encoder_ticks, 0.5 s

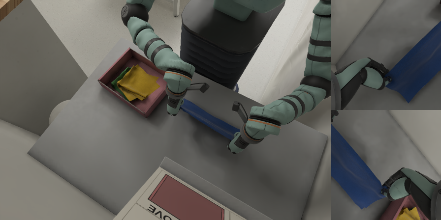R joints 54 11 -55 85 78 -117 104, 419 40 889, -44 -3 -90, 90 6 -44, 0, tips 10 38 102, 14 47 104, 3 47 104. L joints 20 31 -11 107 79 -130 73, 415 267 887, -43 -1 -90, -90 -2 43, 0, tips 15 -40 101, 20 -49 105, 4 -46 104. Torso joints 315. Base. Camera 674 181 1598, -28 -23 -93, -57 82 -3
2667,2177,1425,3013,2936,711,3227,0,10,38,102,14,47,104,3,47,104,2280,2406,1918,3268,2945,571,2877,0,15,-40,101,20,-49,105,4,-46,104,315,0,0,2048

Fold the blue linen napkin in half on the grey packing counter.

2673,2153,1422,2903,2855,823,3118,0,16,57,93,16,32,97,4,41,101,2304,2382,1905,3170,2846,682,2774,1,16,-55,93,17,-33,97,4,-40,101,315,0,0,2048
